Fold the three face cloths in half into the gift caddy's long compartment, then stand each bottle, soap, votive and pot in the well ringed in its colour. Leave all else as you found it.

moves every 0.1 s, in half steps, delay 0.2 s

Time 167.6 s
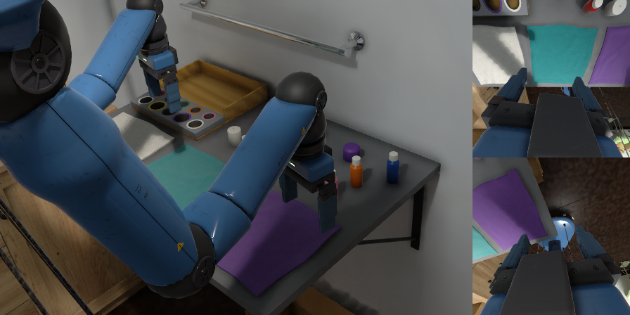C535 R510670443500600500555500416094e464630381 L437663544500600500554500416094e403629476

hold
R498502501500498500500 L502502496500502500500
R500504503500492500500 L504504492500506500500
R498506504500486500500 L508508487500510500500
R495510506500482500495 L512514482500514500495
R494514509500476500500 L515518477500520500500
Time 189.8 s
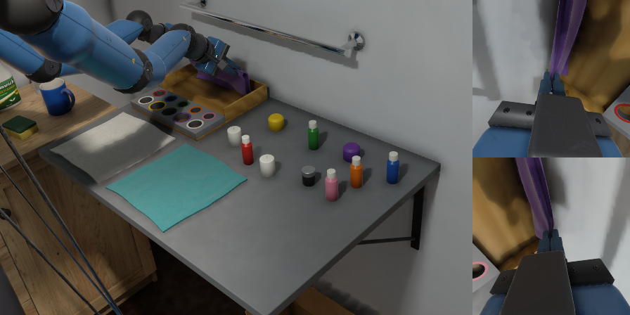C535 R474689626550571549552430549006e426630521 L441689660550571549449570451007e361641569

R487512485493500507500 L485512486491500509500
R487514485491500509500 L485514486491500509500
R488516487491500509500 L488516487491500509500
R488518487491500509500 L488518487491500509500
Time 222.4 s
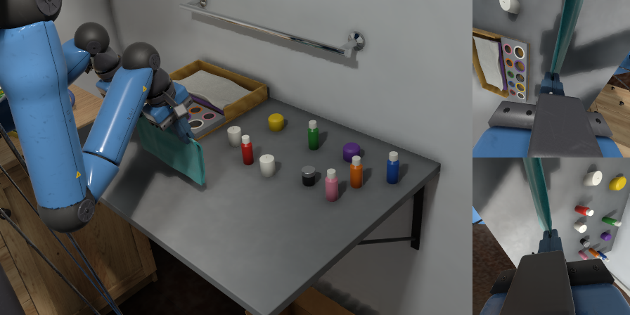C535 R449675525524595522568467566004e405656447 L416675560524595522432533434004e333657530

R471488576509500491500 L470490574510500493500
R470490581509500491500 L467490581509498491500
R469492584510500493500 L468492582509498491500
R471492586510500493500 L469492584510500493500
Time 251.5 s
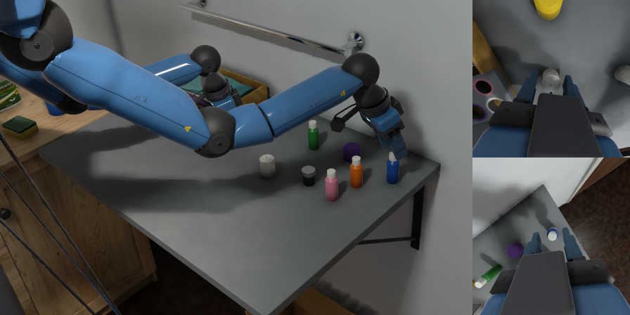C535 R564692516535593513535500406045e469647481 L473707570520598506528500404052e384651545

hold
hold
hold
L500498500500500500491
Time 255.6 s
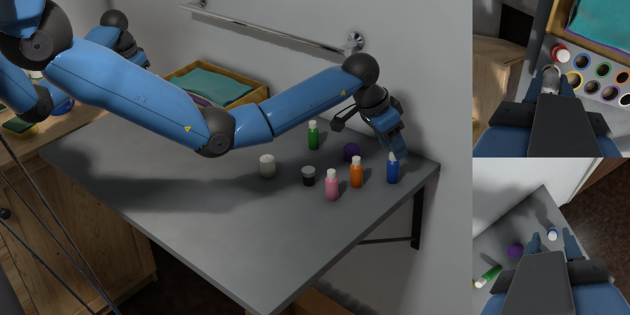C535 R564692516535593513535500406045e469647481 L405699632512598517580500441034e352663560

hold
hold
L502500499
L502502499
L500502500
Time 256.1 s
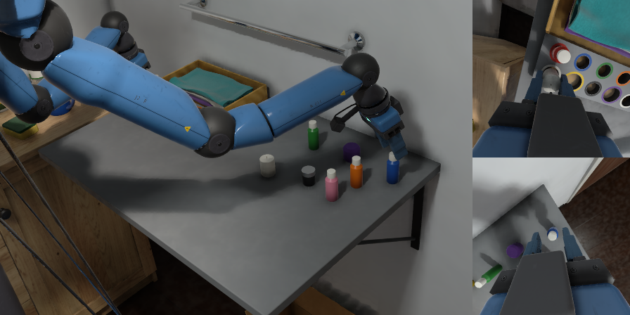C535 R564692516535593513535500406045e469647481 L405700632512598517580500441034e352663560

L500504500
L500506500
L500506500
L500506500
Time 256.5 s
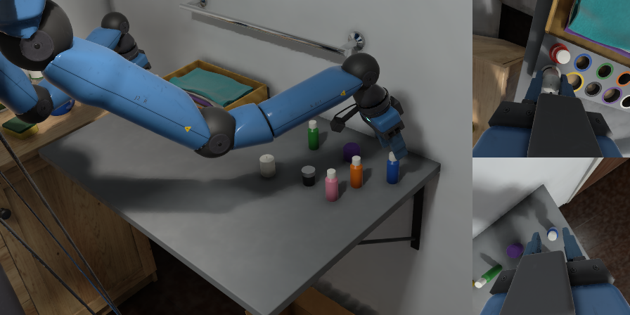C535 R564692516535593513535500406045e469647481 L405701632512598517580500441034e352663560

L499506498
hold
hold
hold
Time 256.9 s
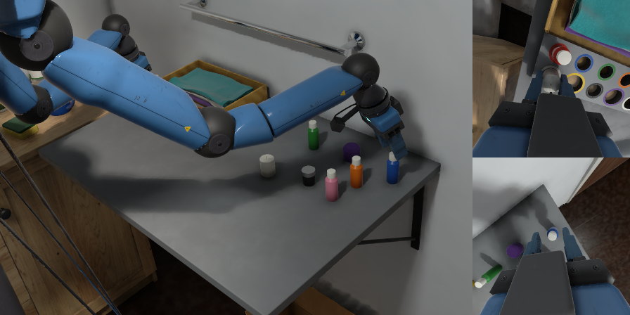C535 R564692516535593513535500406045e469647481 L405702632512598517580500441034e351663560

L500504500
L500508500
L500510500
L500512500
L500510500
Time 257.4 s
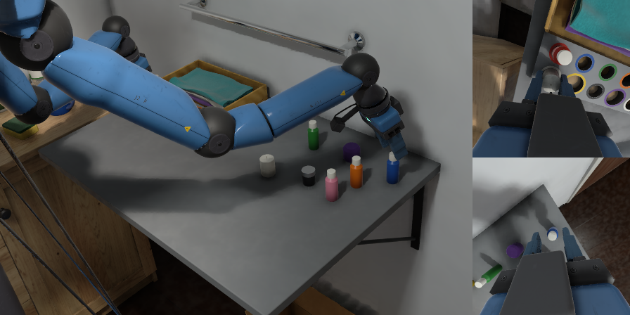C535 R564692516535593513535500406045e469647481 L405704632512598516580500441034e351664560

L499506498
L499504498
hold
hold
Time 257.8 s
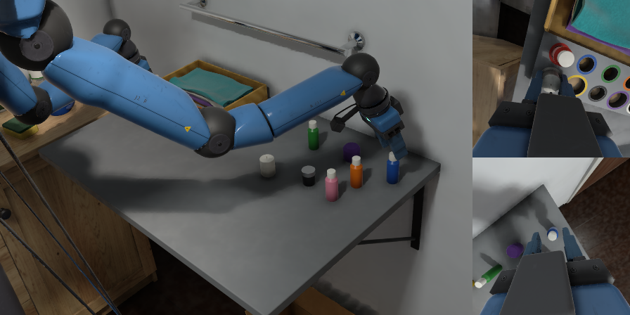C535 R564692516535593513535500406045e469647481 L405705632512598517580500441034e351664559

L500502500500498500515
L500502500500498500511
hold
hold
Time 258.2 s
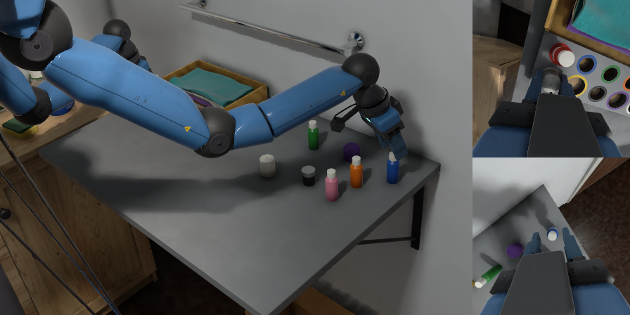C535 R564692516535593513535500406045e469647481 L405705632512598517581500441034e351664559

hold
hold
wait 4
L499490498
L499480498
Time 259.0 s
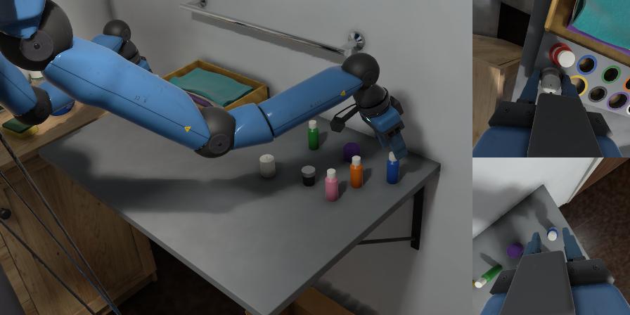C535 R564692516535593513535500406045e469647481 L405706632512598517581500441045e351664559

L498472497
L496464495
L487458489502500499500
L475456483503498498500
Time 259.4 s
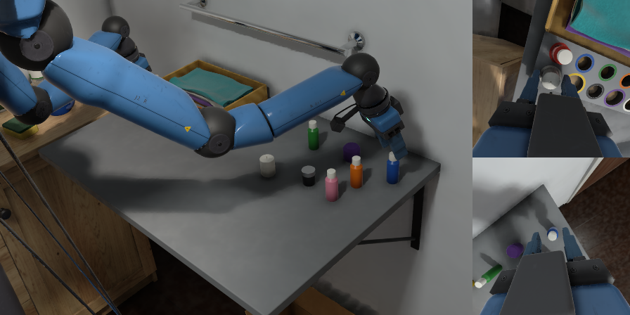C535 R564692516535593513535500406045e469647481 L404701632512598517581500441045e351664559

L455464468505494496500
L437472457506492495500
L432486453508492497500
L434496454508494497500
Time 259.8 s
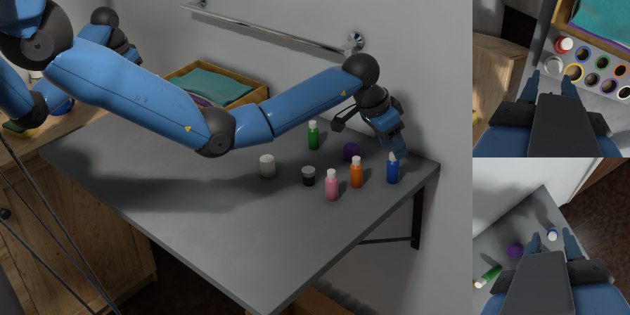C535 R564692516535593513535500406045e469647481 L397692626514597521583500444045e345667552

L436502452506494495500
L438504451506492495500
L446504455508492497500
L453504460506494498500
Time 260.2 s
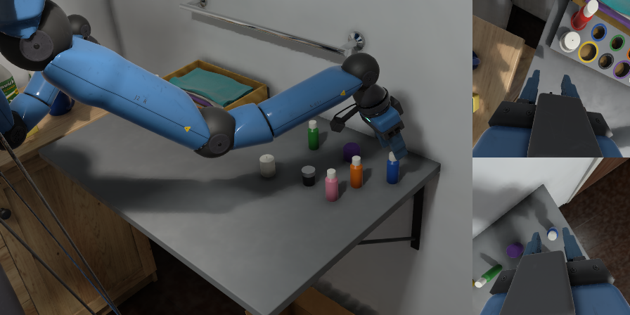C535 R564692516535593513535500406045e469647481 L383691616516595527585500448045e334671537

L460504465503496498500
L464506471503496498500
L475506479
L484504485502498499500
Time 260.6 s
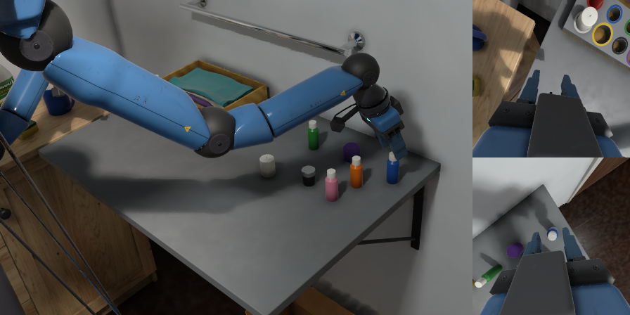C535 R564692516535593513535500406045e469647481 L373692607517593532588500452045e326672525

L491502491
hold
hold
hold
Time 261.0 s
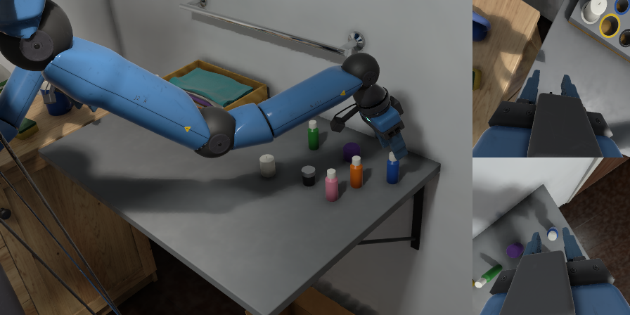C535 R564692516535593513535500406045e469647481 L369693605518593533588500453045e324671521

hold
R500506500
R500514500
R500524500
R500530500
R501532502
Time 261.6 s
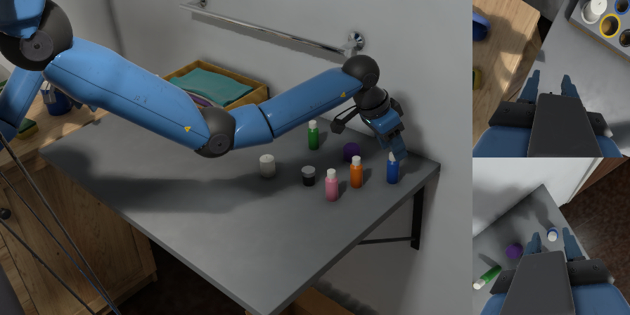C535 R564694516535593513535500406045e469647481 L369693605518593533588500453045e325671521

R503530500
R502526499
R500522500
R498518501
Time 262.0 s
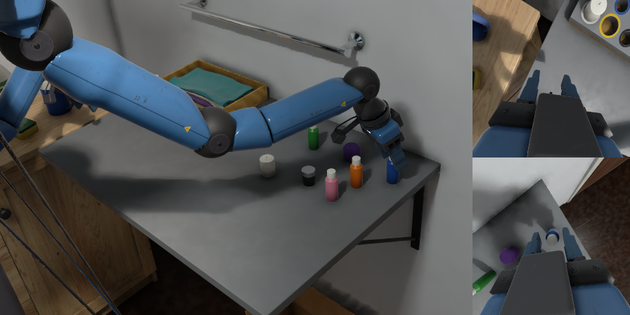C535 R565701516535593513535500406045e469647481 L369693605518593533588500453045e325671521

R500510500
R500506500
hold
hold
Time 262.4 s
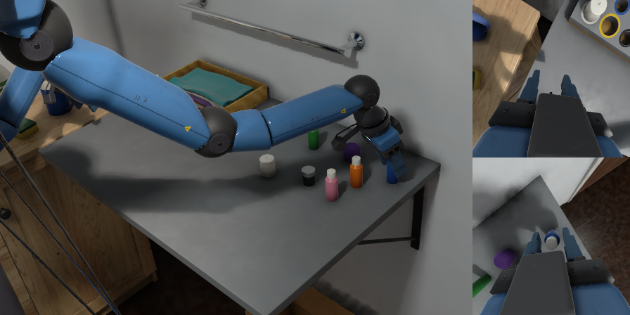C535 R565705516535593513535500406045e469647481 L369693605518593533588500453045e325671521

R500498500500500500485
hold
hold
hold
hold
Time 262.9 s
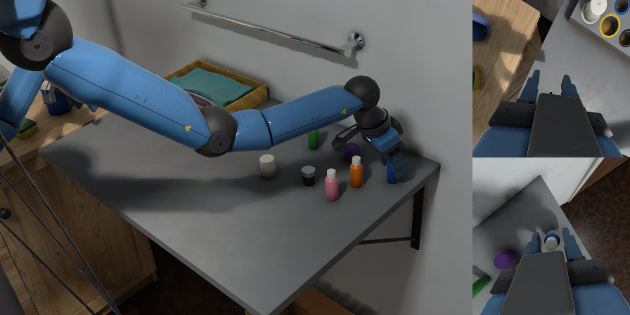C535 R565705516535593513535500406035e469646481 L369693605518593533588500453045e325671521

hold
R500500500500500500491
hold
hold
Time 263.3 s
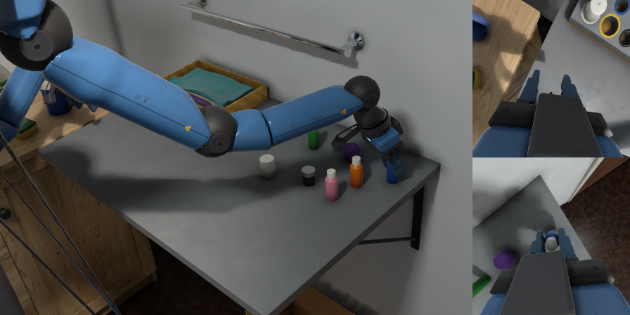C535 R565705516535593513535500406027e469646481 L369693605518593533588500453045e325671521

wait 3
R500490500
R500480500
R499470498
R497460500
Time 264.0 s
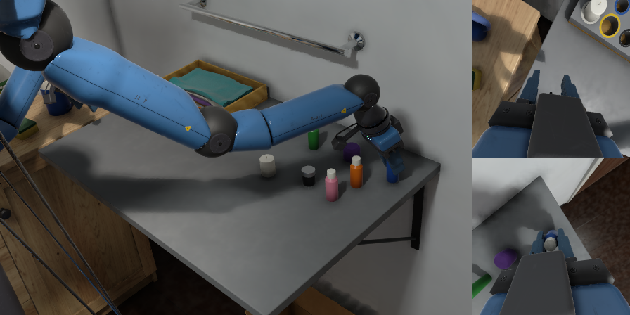C535 R565703516535593513535500406026e469646481 L370693605517593533588500453045e325671521

R497450502
R494442505500498500500
R483436515500494500500
R469436525500492500500
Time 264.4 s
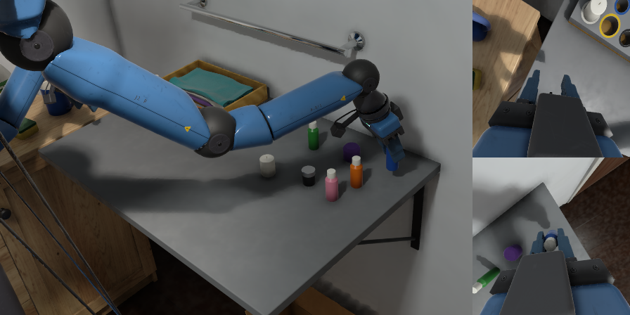C535 R564692517535593513535500406026e469647481 L369693605517593533588500453045e325671521

R456452534500490500500
R448472540500488500500
R441488545501486502500
R435496547501484502500
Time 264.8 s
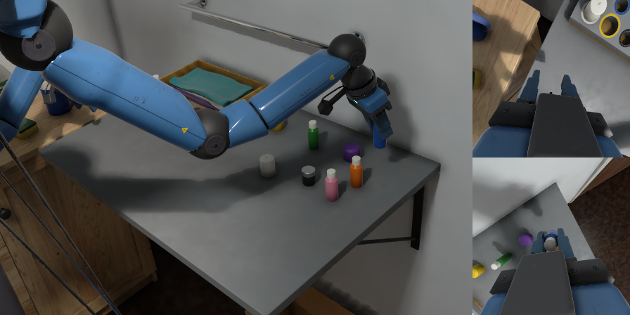C535 R555682524535593516542499409026e465650483 L369693605517593533588500453045e325671521

R426500548500482500500
R419500549500482500500
R416500551500484500500
R415500554500484500500
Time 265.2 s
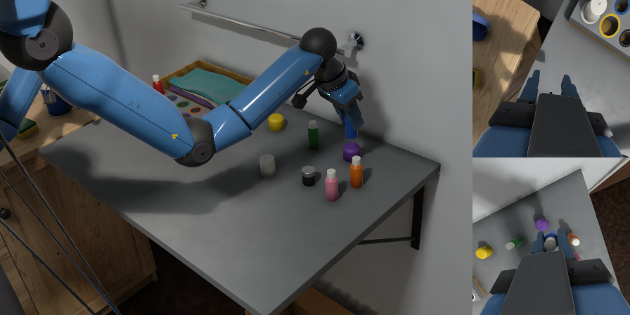C535 R539681534532593520554500416026e456655485 L370693605517593533588500453045e325671521

R417500555498484501500
R417500555500482503500
R421500557501482502500
R423500558500484500500
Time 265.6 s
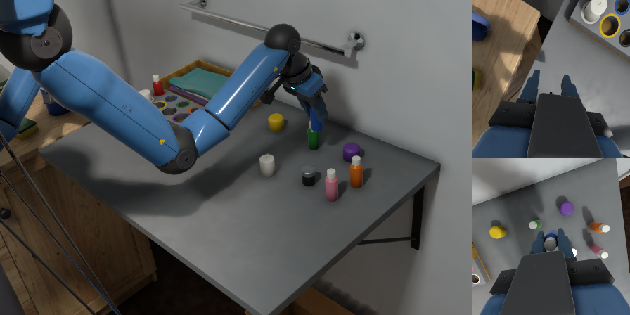C535 R520681547529593523564499423026e446659487 L369693605517593533588500453045e325671521

R425500560500484500500
R426500561501484502500
R425498564501482502500
R424498565500482500500
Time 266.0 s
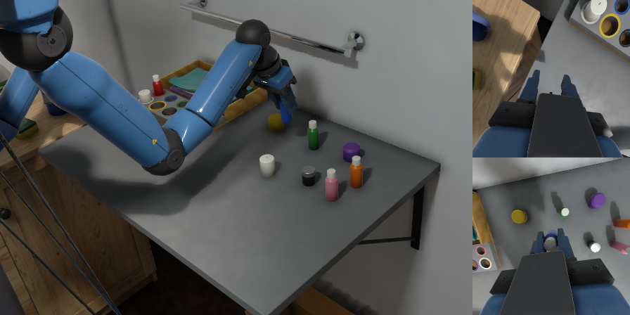C535 R504682560526593527573500431026e440661490 L369693605517593533588500453045e325671521

R425498567500484500500
R425500567500484500500
R423500568501482502500
R422500569501482502500
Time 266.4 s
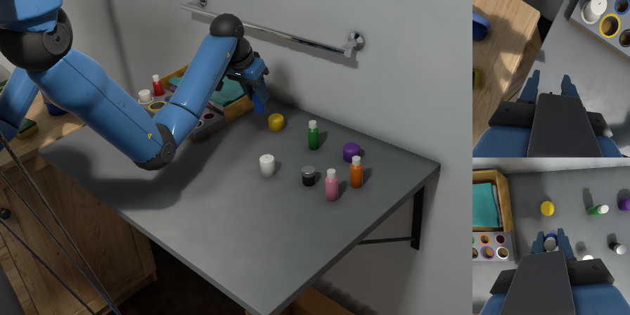C535 R487681574522593530581499441026e434660496 L369693605517593533588500453045e325671521

R424498570500484500500
R426498568500484500500
R425498567501484502500
R428498567503482500500
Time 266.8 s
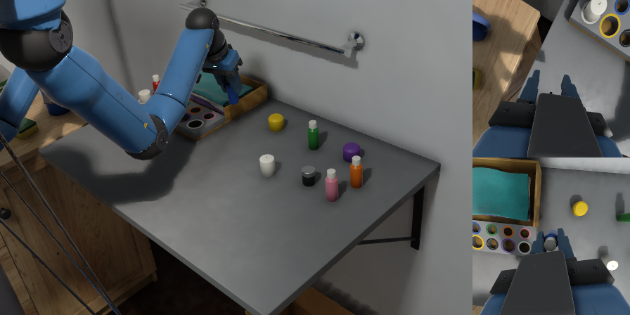C535 R470682590518593532588499452026e430658503 L369693605517593533588500453045e325671521

R429498566502482499500
R430498563500484500500
R433498561501484502500
R435498560501484502500
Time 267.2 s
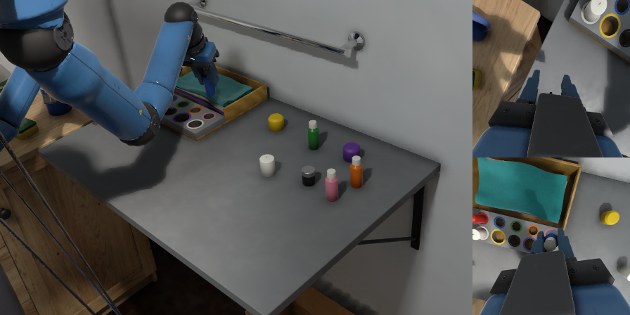C535 R454681605514593534593499464026e425653512 L369693605517593533588500453045e325671521

R437498556500482500500
R440498553500482500500
R442498549500484500500
R445500547503484500500
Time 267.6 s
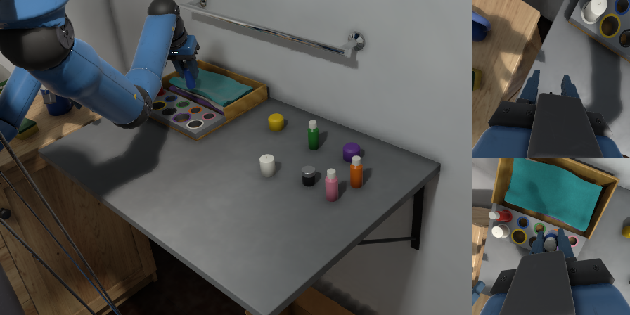C535 R440682617509593536597500477026e421647520 L369693605517593533588500453045e325671521

R448504545503484500500
R450512541500486500500
R456532534500490500500
R464550529500492500500
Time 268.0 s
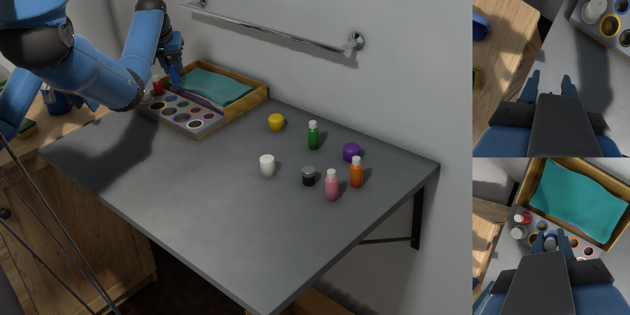C535 R428683627505593537599500488026e417640527 L369693605517593533588500453045e325671521

R479548515501494502500
R494538505
R502528499
R503522498
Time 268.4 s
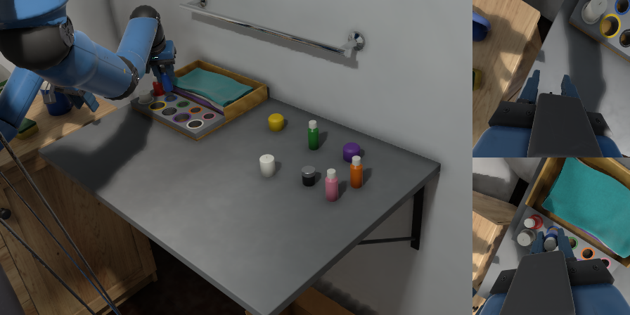C535 R423693632503593537600500492026e416637530 L369693605518593533588500453045e325671521

R500518497
R500512500
hold
hold
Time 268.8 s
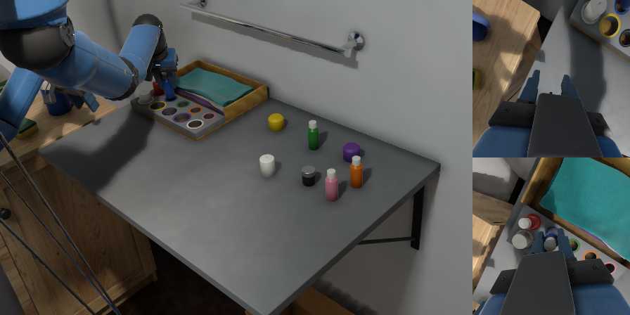C535 R423697631503593537600500492026e416637530 L369693605518593533588500453045e325671521

hold
R500500500
R500502500
R500504500
R500506500
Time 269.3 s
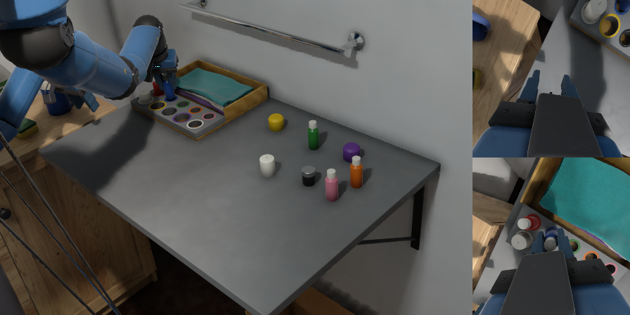C535 R423698631503593537600500492026e416637530 L369693605518593533588500453045e325671521

R500506500
R500506500
R500506500
R500504500
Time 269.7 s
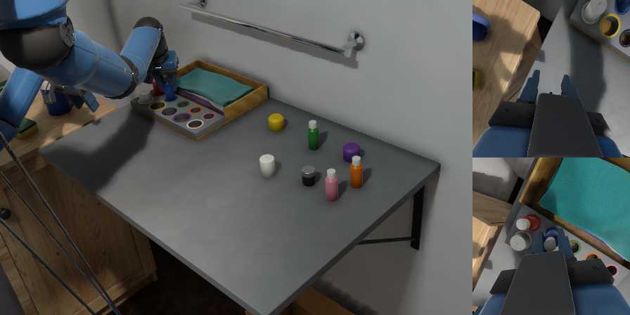C535 R423699632503593537600500492026e416636530 L369693605518593533588500453045e325671521

R500502500
hold
hold
R499504498
R499508498
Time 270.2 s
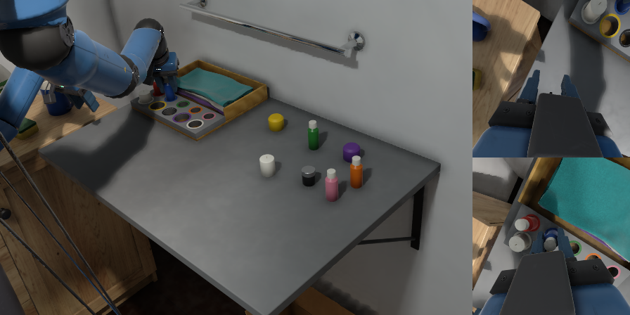C535 R423700632503593537600500492026e416636531 L369693605518593533588500453045e325671521

R500512500
R500512500
R500510500
R502506499
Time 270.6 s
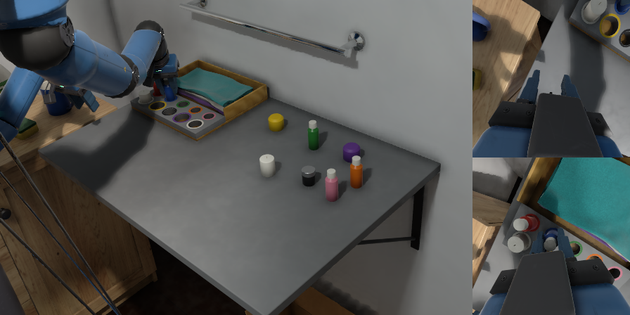C535 R423702632503593537600500492026e416636531 L369693605518593533588500453045e325671521

R500502500
hold
hold
R499502498499500498515
